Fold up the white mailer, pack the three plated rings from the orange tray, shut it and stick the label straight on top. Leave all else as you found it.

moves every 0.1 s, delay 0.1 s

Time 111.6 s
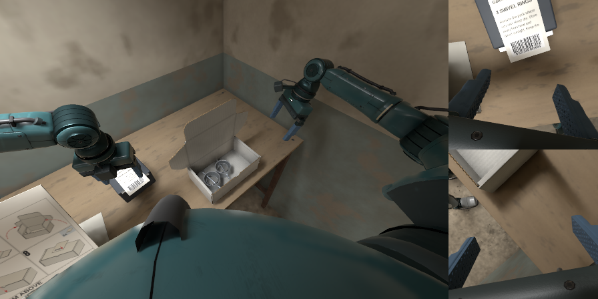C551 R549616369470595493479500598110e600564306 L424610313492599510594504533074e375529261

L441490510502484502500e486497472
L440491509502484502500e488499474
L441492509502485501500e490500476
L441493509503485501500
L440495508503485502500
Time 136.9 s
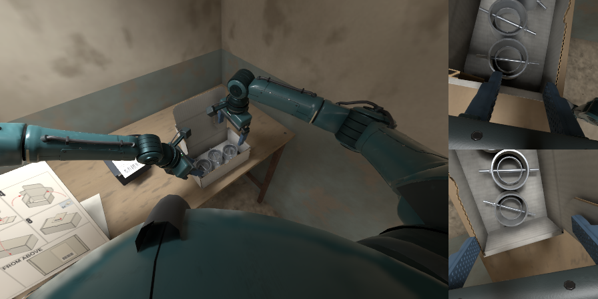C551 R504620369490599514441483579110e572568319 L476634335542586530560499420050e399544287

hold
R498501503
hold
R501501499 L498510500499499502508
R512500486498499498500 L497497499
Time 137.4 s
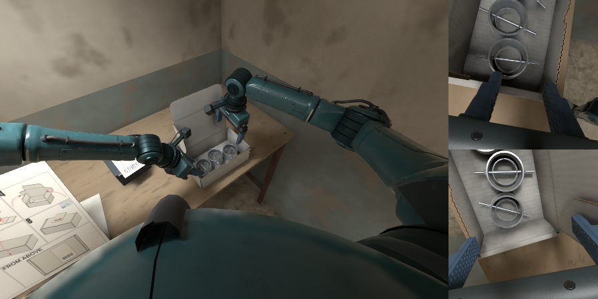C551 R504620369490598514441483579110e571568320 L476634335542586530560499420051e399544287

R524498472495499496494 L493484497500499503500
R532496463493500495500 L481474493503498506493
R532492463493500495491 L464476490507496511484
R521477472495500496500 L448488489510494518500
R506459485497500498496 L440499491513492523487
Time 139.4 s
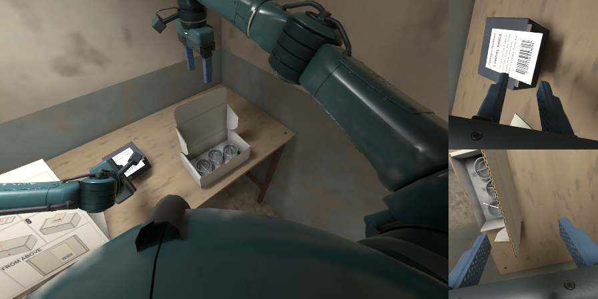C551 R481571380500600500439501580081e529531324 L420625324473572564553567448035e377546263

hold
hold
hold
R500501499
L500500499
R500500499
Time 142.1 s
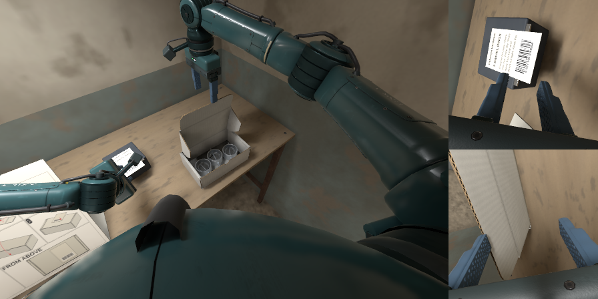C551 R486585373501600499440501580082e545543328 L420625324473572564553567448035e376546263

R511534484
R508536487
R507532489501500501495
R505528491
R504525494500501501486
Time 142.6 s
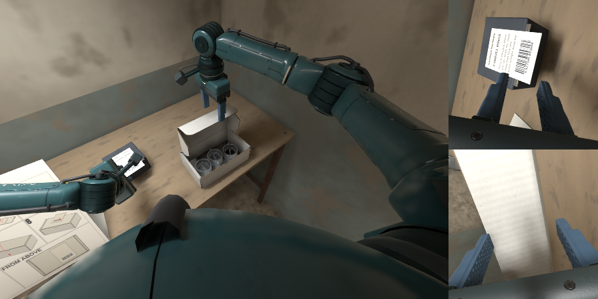C551 R492599366501600500440500580074e555553327 L420625324473572564553567448035e376546263

R504524494
R506525491500500500491
R507525490
R506525491
R506523492
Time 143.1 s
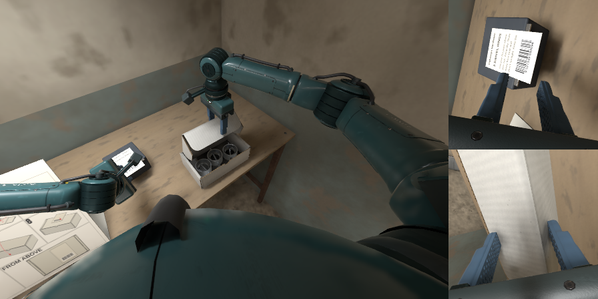C551 R494611362500600500440500580057e560559325 L420625324473572564553567448035e376546263

R506523492
R507523492e510507496
R506521492
R505518494
R505517494499500500503
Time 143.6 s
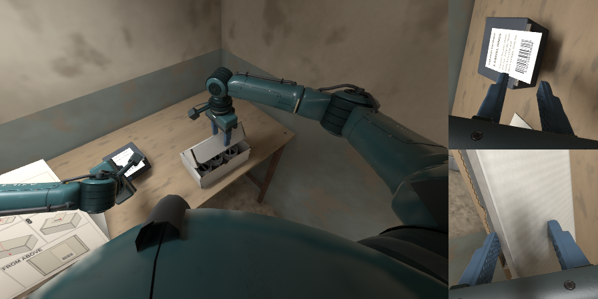C551 R497620358500600501440499580058e564563323 L420625324473572564553567448035e376546263

R504516495
R504516496
R504514496499500499497
R504512495499500499513
R503510497
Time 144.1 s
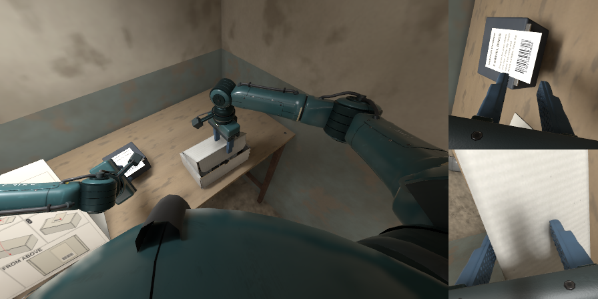C551 R499626356499600501440499580061e566565322 L420625324473572564553567448035e376546263

R502508498499500499522
R503508497
R504508494499500500515
R506510491
R507509491499500499507
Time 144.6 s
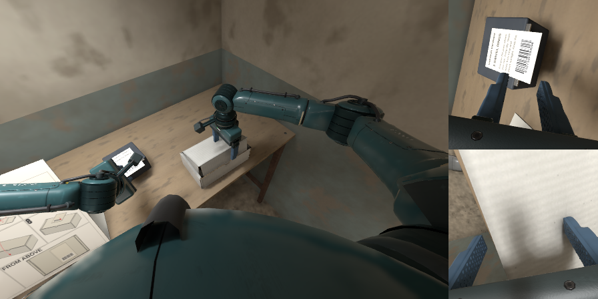C551 R500629354499600501440499580098e568567321 L420625324473572564553567448035e376546263

R506508492
R506509492
R504509494
R503509497
R501508499
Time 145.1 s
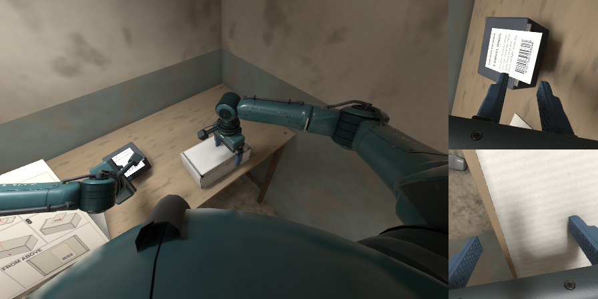C551 R502633351500600501440499580104e570569319 L420625324473572564553567448035e376546263

R501507500
R501505500
hold
hold
R501490500499500499497 L501504501504500505500
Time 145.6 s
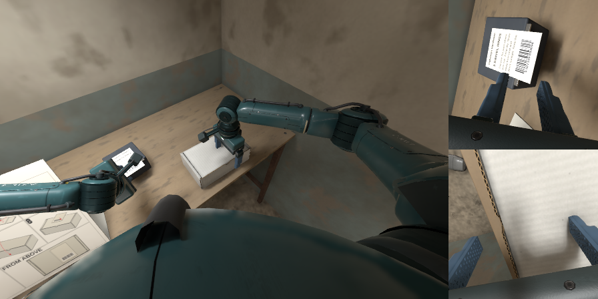C551 R503634351499600501440499580103e570569319 L420625324473572564553567448035e376546263

R503478504498501500481 L502507502509500511500
R512469518498503502500 L505510503515500516500e518531516
R524471531497505504472 L505511504519500519500e523542514
R532476540496506505500 L507512503521500521500e526549509
R535481542496507505473 L507511503520500521496e526551501
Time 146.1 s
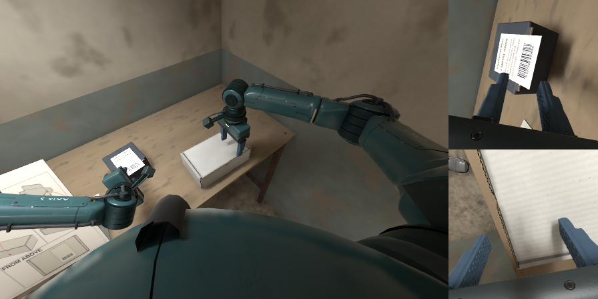C551 R509623359496600498444499583072e575563320 L422629325458547578534587466035e386563269

R535482543497507505500 L503510508518500518500e523543496
R534483542497507506481 L497510514514500514495e518531496
R529485536497506505500 L491507520509500509500
R522490527498504503500 L489505520504500504472
R511494514 L492502514502500501500
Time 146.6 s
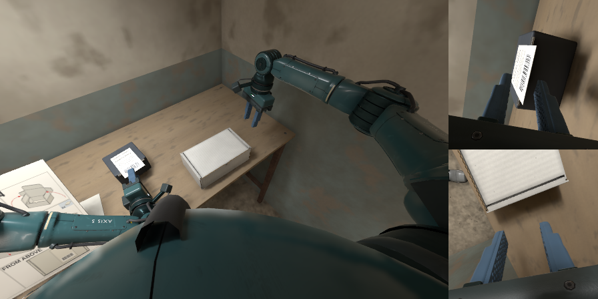C551 R526614379485599492454500589040e576558322 L420634332450514585510599489024e394577268

R504498505500501501500 L497501505
hold
hold
hold
hold
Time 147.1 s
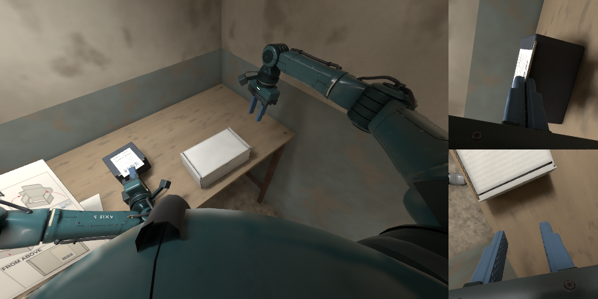C551 R528613381484598492455500589040e576557322 L419635334450513586510599490000e394577269

hold
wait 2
L501494499
L503487497499500500500
L507476493498500498500
L512467491497500497500
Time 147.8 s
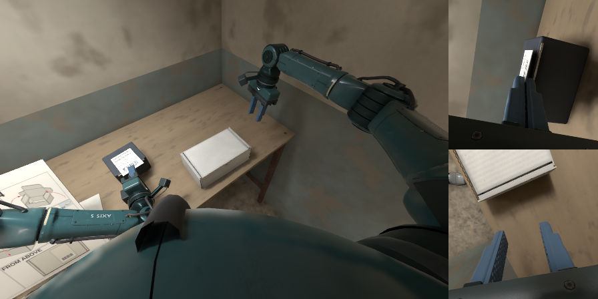C551 R528613381484598492455500589040e576557322 L420629333450515585511599489000e392574268

L524467495497501497500e498487507
L537475500498502498500e512495516
L549485507499503499500e526505522
L554493511499503499500e535511523
L557497514499503499500e541512523
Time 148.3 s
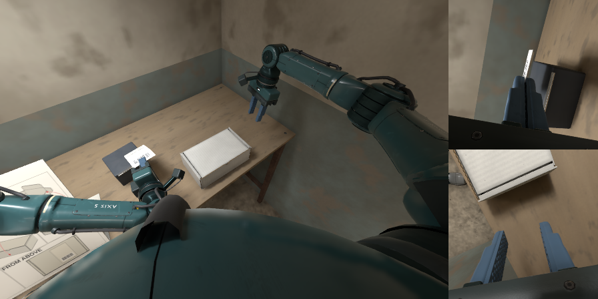C551 R528614381484598492455500589040e576557322 L440618334454520586514598485000e399573276

L558498514499503499500e543511521
L557499514499503499500e544510518
L557498514499504499500e544508515
L557497513498504499500e545506513
L557497513498504499500e546504511
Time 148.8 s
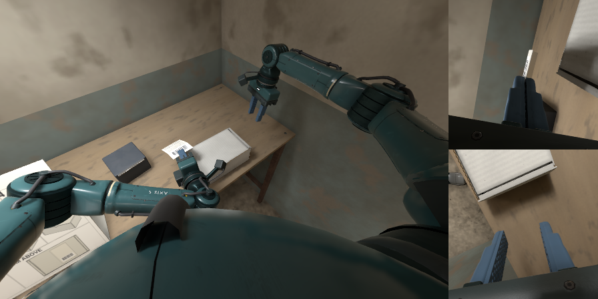C551 R528614381484598492455500589040e576557322 L470617341459523588515597482000e423578285

L557497513499504499500e547503508
L556497513499503499500e547502505
L547500510499503499500e541502502
L535502507499502499500e531501499
L518502504
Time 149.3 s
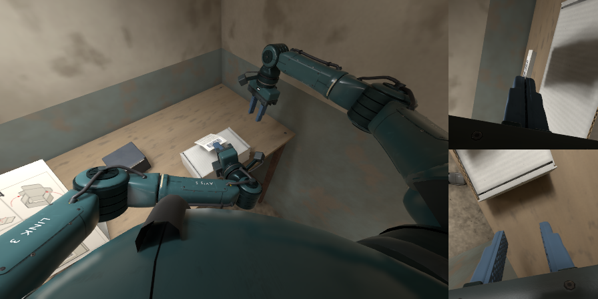C551 R528613381484598492455500589040e576557322 L495616347464525590515597479000e445579287

hold
L500501500
L500500500
R498500499500500499495 L500502500500501500500
R489501496501499499500 L498510501
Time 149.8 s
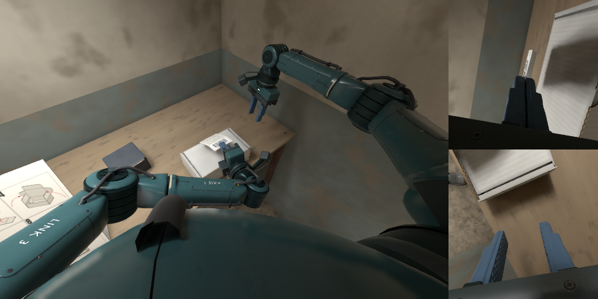C551 R528614381485598492455500589039e576557322 L497617348464525590515597479000e446579287

R478503492502497498487 L497520502
R466506487502496497500 L498521501
R458507483502495495490 L500516500
R453507481503494495500e474501506 L501513498
R453506481503494495492 L502513497
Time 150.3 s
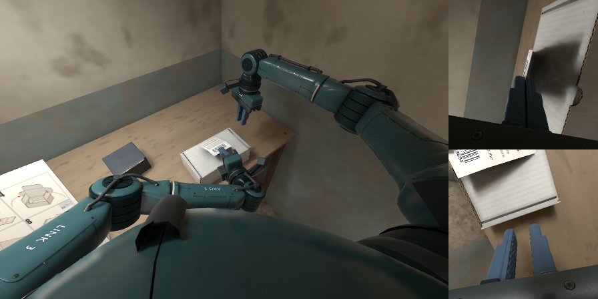C551 R510616375492600495448500586016e567559324 L496626348465525590515597479000e448583284

R453506482503495496500 L503513497
R454508482503495496492 L502513497
R457514483503495496500 L502512497
R464520485502495496500 L502510497
R479525490 L502507498
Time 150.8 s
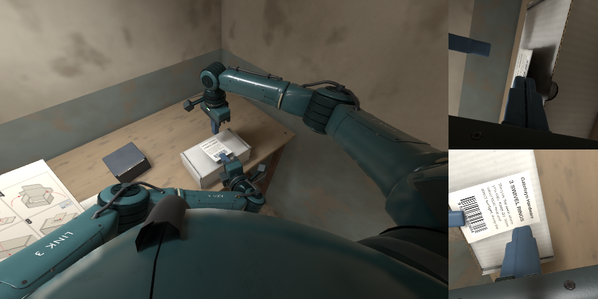C551 R488623366500600499441500581000e550562324 L498632346465525590515597479000e451586281

R493525495
R501516499
R501506500
hold
R500500500
hold
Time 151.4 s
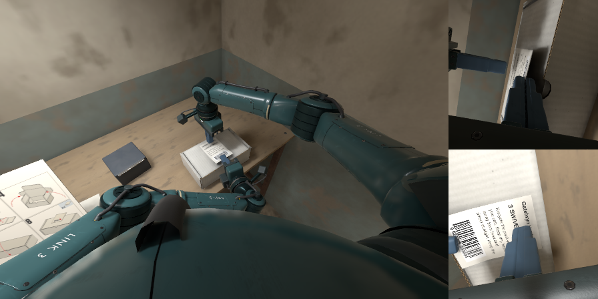C551 R486629365500600500440500580000e547565323 L498633346465525590515597479000e451586281

hold
hold
R500499500
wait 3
R501506499
R501512498 L501499499500500500510
R501515498 L501498499
R500512499 L501497499500500500510
R500508500 L502498495
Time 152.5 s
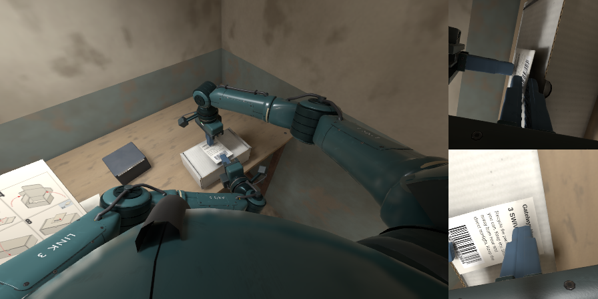C551 R486634364500600499440500580000e547567322 L498632346465525590515597479010e451586281

L503498490500500500503
L506498484e501500500
R500505499 L504496481500501499506
R501500499 L491493480498505495500
R502495498 L473492479495510492500
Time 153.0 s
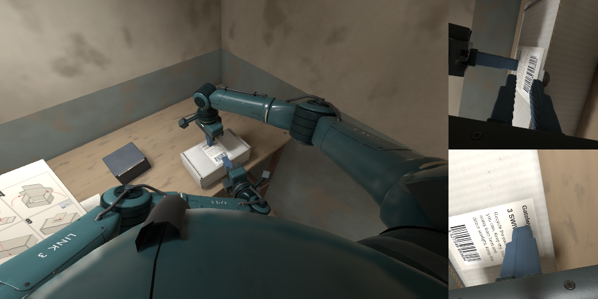C551 R486634364500600500440500580000e547567322 L500630338466526591516596479020e447586282

R505492492 L460489479494514490506
R512493483e525498502 L455486475494516488500e416479498
R516502479e527501500 L452484474494517486509e413470490
R511510486 L450481475495517485500e412463479
R504513494 L453482478496515486506e421462470
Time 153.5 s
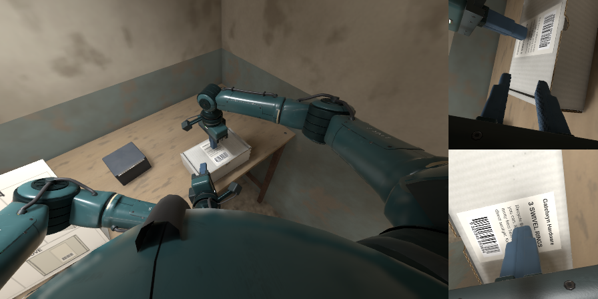C551 R491633358500600500440500580000e556567322 L479623326498540592528588462035e404574279

L462485482497512488500e437466468
R501502499 L475489488498509492500
R502495498 L488495495
R506492492
R513493482 L500500500500500500500
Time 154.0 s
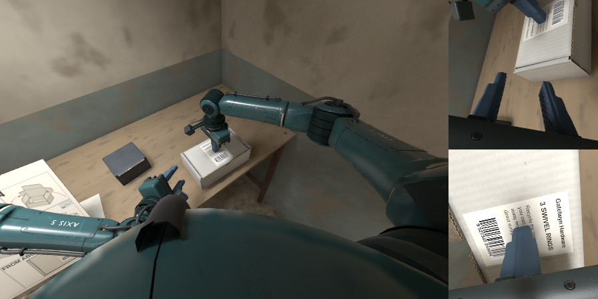C551 R492633357500600500440500580000e558567322 L465617319519542589534582454040e386564268

R516501478
R511510485
R504513495
hold
hold
